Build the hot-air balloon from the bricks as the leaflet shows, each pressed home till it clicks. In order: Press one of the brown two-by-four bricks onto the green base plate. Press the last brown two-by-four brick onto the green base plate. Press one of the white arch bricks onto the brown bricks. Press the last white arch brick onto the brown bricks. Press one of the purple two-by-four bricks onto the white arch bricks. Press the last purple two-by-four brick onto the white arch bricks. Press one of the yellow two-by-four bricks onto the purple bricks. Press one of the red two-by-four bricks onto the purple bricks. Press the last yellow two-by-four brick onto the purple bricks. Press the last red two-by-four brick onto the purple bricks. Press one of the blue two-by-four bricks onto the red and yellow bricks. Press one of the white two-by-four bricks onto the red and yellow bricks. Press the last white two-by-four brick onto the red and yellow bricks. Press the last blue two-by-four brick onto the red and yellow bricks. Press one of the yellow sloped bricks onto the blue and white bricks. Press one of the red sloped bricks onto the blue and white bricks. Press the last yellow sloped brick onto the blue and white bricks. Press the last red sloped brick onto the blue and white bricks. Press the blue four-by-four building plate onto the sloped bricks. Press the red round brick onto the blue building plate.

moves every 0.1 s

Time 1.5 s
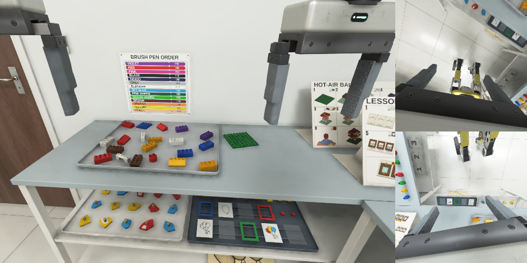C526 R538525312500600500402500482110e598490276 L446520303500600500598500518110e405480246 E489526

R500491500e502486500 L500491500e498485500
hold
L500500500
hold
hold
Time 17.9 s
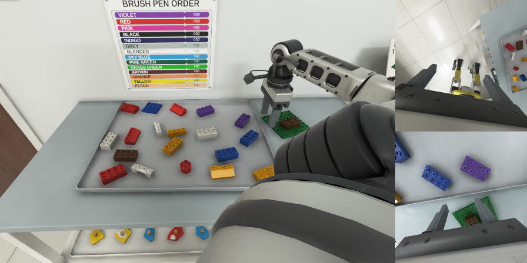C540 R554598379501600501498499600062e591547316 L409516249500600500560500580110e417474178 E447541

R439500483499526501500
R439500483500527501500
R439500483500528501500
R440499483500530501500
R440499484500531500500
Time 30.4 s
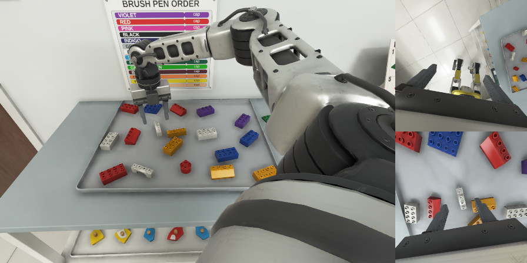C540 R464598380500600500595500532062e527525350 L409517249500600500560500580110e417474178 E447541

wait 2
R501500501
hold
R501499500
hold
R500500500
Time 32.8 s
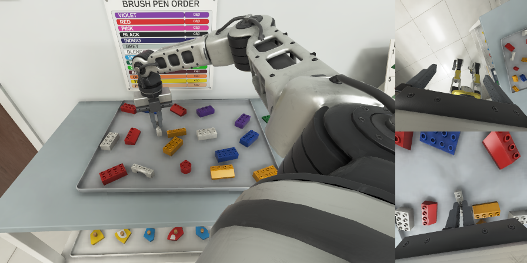C540 R464605380500600500595500532008e526528350 L409517249500600500560500580110e417474178 E447541

R500494500
R500483500
R511475501500496500500e515487499
R531472504500489500500
R548478507500484500500
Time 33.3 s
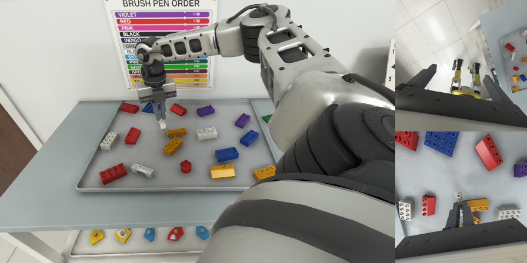C540 R471595381500600500592500539008e534523350 L409516249500600500560500580110e417474178 E447541

R559490508499480500500
R564498509499476500500
R565501509500474500500
R564502509500472499500
R564502509500470499500
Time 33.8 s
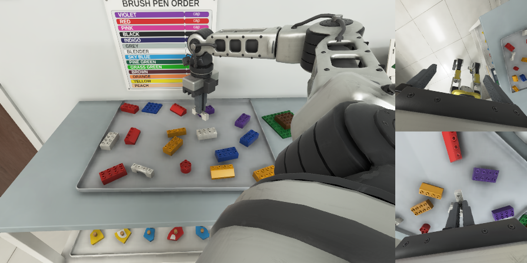C540 R505592386500600500565500576008e562529343 L409516249500600500560500580110e417474178 E447541

R564502509500469500500
R565503509500469500500
R565503509500469499500
R564502509500470499500
R564501509500471500500e520514480
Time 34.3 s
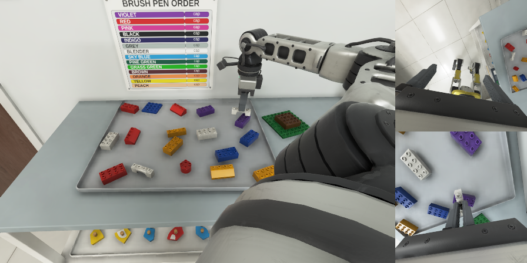C540 R541594391500600500513500599008e580536331 L409516249500600500560500580110e417474178 E447541

R565500509500473500500
R563501509500475499500
R561501509500479499500
R551503507500484499500
R535507505501489499500
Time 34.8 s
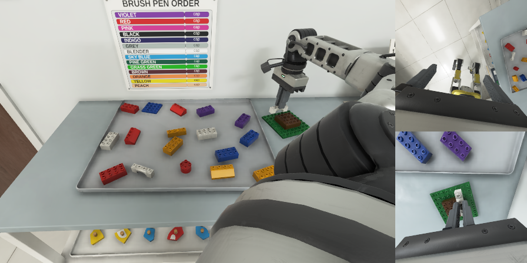C540 R574594395499600499472501596008e586539325 L409516249500600500560500580110e417474178 E447541

R520507504501494499500e500502499
R508503502e499504500
hold
hold
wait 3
R499501500
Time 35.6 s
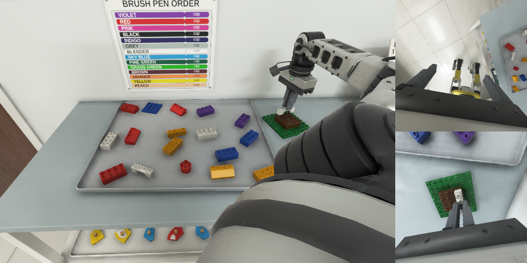C540 R579596396500600500467500594008e586540325 L409516249500600500560500580110e417474178 E447541

hold
hold
hold
R500502500500500500508
R500504500
hold
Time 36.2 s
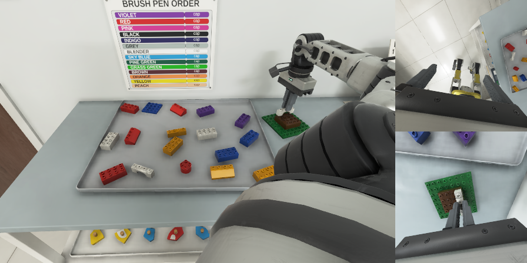C540 R579597396500600500467500594008e586540325 L409516249500600500560500580110e417474178 E447541

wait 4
R500500500500500500508
hold
hold
R501501501
R501502501
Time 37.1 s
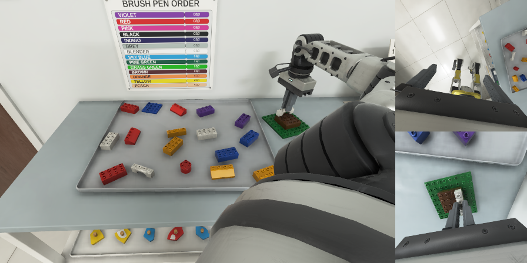C540 R579598397500600500467500594009e586540325 L409516249500600500560500580110e417474178 E447541

R500506500
R500508500
R500508500
R500507500500500500508
hold
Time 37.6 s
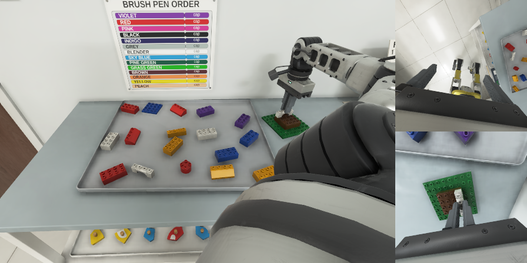C540 R579599397501600501467500594009e586540326 L409517249500600500560500580110e417474179 E447541

R501506500
R501503500
R501500500
hold
hold
hold
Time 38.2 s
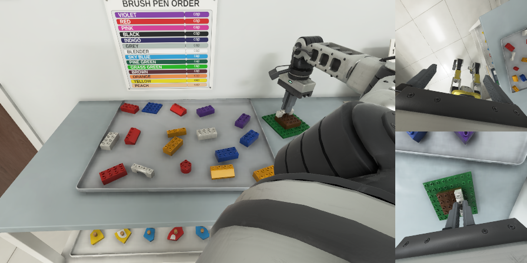C540 R579599397500600500467500594009e586540325 L409516249500600500560500580110e417474178 E447541

hold
hold
hold
hold
R500500500500500500510
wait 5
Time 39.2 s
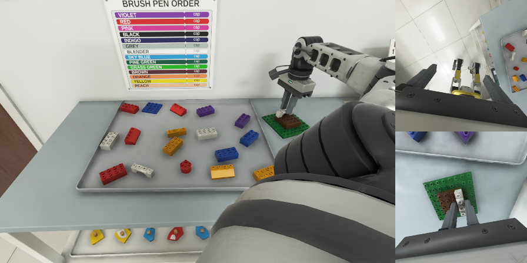C540 R579599397500600500467500594019e586540325 L409516249500600500560500580110e417474178 E447541

R497490498
R490481494500501500500
R473484485500504500500
R456491477500506500500e507507491
R447496472499507500500e505507492
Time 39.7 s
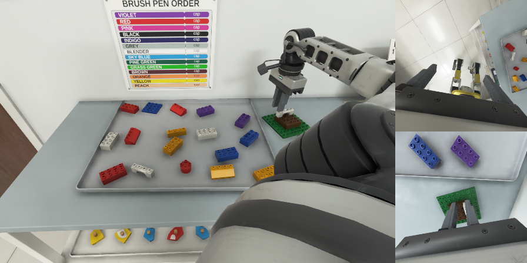C540 R565593389501600501473500596019e589541321 L409516249500600500560500580110e417474178 E447541

R443500471499509501500e502505496
R442502470500510501500
R441502469500511501500
R441502469499511501500
R442504469499512500500e488493516
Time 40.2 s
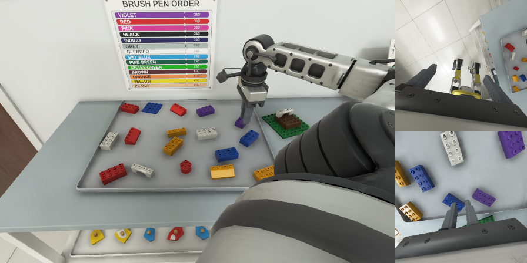C540 R534593373500600500492500600019e587541323 L409516249500600500560500580110e417474178 E447541

R441504469499512500500e482493521
R441504470500512501500
R442504470500512501500
R442505469499512501500
R442504470499512501500
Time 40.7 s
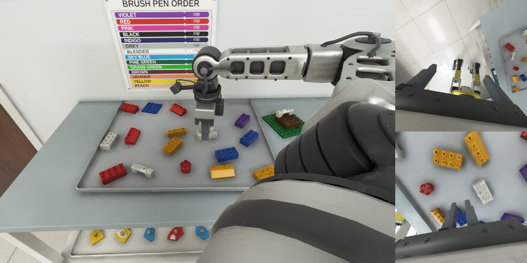C540 R502596356500600500515500599019e573533336 L409516249500600500560500580110e417474178 E447541

R442503470500511500500
R441503470500510500500e445477525
R442503470500509501500
R445501472500509501500
R449502473499507501500
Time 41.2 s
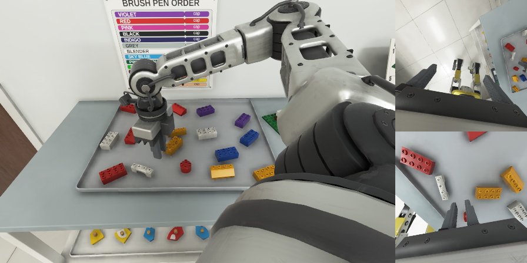C540 R471597339501600500532500595019e543522349 L409516249500600500560500580110e417474178 E447541

R460505480500505501500
R474508487500503501500
R488506494
hold
R500500500500500500500
hold
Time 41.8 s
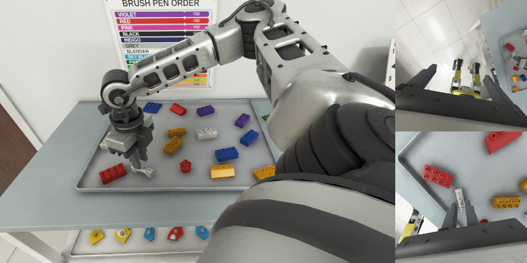C540 R461599334500600500536500593019e528522349 L409516249500600500560500580110e417474178 E447541

R500501500
R500506501
R500511500
R500512500
R500509500
